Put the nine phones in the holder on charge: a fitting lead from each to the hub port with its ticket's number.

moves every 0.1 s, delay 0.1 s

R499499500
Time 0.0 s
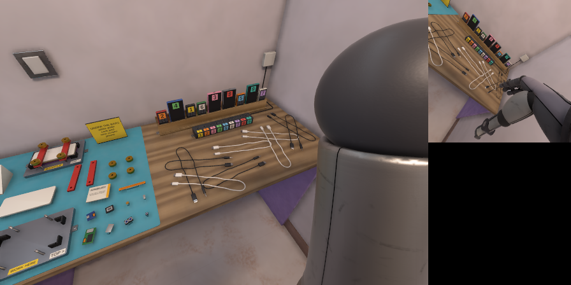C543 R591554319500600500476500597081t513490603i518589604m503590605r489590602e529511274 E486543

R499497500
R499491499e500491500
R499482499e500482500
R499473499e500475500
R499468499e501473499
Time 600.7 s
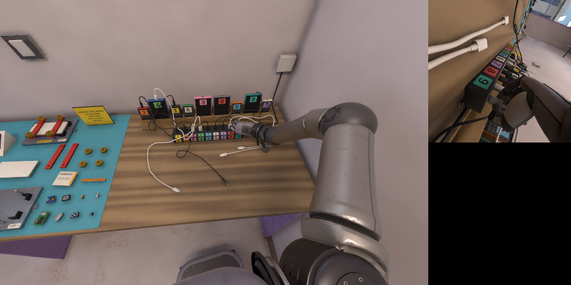C553 R526641384486550586401492489004t513527591i515550593m506538553r492536547e564559308 E485553

R498511501497499500500
R499512500498500501500
R499513501498500502500
R499512501
R498510501499500501500
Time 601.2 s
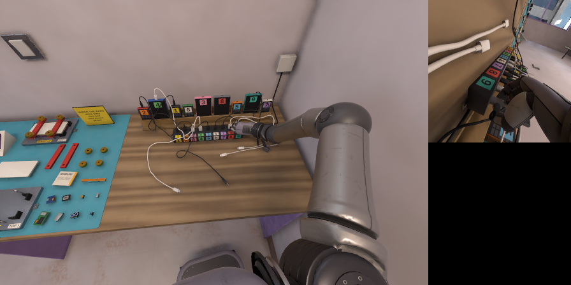C553 R526643384484551584401490488004t513528590i515550593m506538553r492536547e564561309 E485553

hold
hold
R499505500t506525482i507474477
R499501499t505522486i506477481m500500499
R499499499t505518489i505480485
R499498499t503513493i503485490
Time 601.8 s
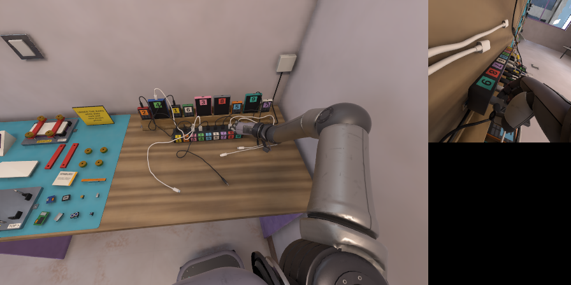C553 R526643383484551584401489488004t512528590i515550593m506538553r492536547e564561308 E485553

Rt501505498i501494497m500500501
Rt499500500i499501500m500500501
Rt499498500i499503500
Rt499497499i499504500
Rt500496500i500505500
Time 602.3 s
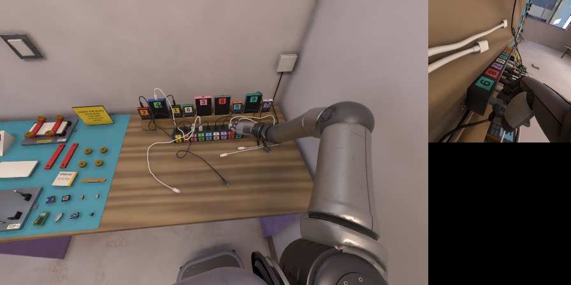C553 R526642382484552584401489488007t513526590i515552593m506538553r492536547e564560308 E485553

Rt500495500i499508499m500499504r500499504
Rt501498500m500499506r500498505
Ri499505498m500499506r500498506
Rt502500500i500501499m500500505r500499505
R499499499t501500500
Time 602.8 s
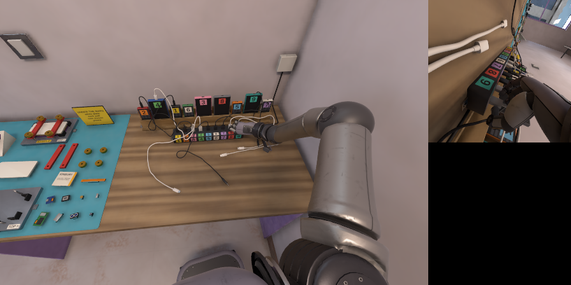C553 R526642383484552584401489488014t513522590i514559591m506536559r492534553e564560308 E485553

R500497494i500499500m500500502r500500502e507499497
R501495487i500498500
R502492477
R503488471
R502484469500497498500
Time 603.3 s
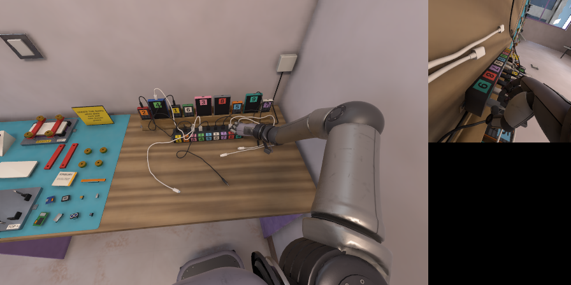C553 R527641377484552584401489488013t514522590i514557591m506536562r492534555e570556304 E485553

R500480473499494495500
R496474488496486488500
R496467504494481483500
R508461519494488485500
R524458526495499491500
